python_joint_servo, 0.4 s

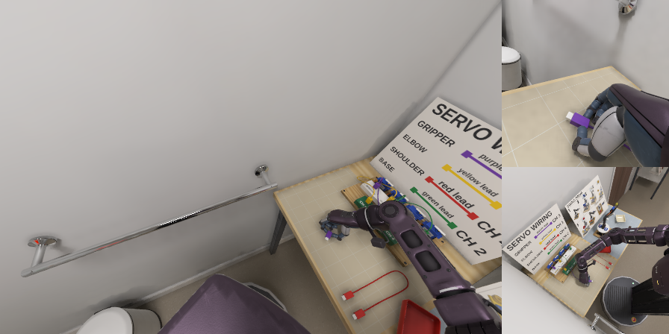R joints 51 21 -71 68 97 -70 -53, 434 4 818, -32 -2 -95, -5 100 0, 4, tips 14 26 91, 15 50 92, 5 36 62, -8 34 56, -18 33 50. Torso joints 714. Base. Camera 107 50 1430, 46 43 -78, 67 -74 0
arm.servo_j([0.898, 0.369, -1.247, 1.192, 1.688, -1.223, -0.929])
arm.gripper.move(0.004)
arm.move_thumb(0.014, 0.026, 0.091)
arm.move_index(0.015, 0.050, 0.092)
arm.move_middle(0.005, 0.036, 0.062)
arm.move_ring(-0.008, 0.034, 0.056)
arm.move_little(-0.018, 0.033, 0.050)
torso.move(0.714)
base.move(0.000, 0.000, 0.000)

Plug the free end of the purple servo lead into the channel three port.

arm.servo_j([0.961, 0.416, -1.278, 1.299, 1.728, -1.229, -0.843])
arm.gripper.move(0.000)
arm.move_thumb(0.014, 0.029, 0.089)
arm.move_index(0.015, 0.047, 0.091)
arm.move_middle(0.005, 0.036, 0.059)
arm.move_ring(-0.008, 0.034, 0.052)
arm.move_little(-0.017, 0.033, 0.047)
torso.move(0.715)
